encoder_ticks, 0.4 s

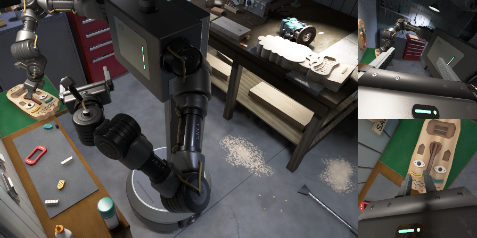R joints 84 57 -112 114 -72 -42 11, 481 -453 133, 35 -32 -88, -69 -73 0, 30. L joints 55 47 -21 126 -50 47 -83, 359 130 549, -35 -93 -7, -93 34 12, 110. Torso joints 817. Base. Camera 534 790 1056, -42 -53 -74, -79 61 0
3002,2692,777,3345,1232,1574,2173,30,2678,2579,1805,3484,1484,2578,1103,110,817,0,0,2048

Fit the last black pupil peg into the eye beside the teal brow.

2986,2636,766,3427,1249,1527,2114,30,2679,2578,1806,3484,1484,2578,1105,110,816,0,0,2048
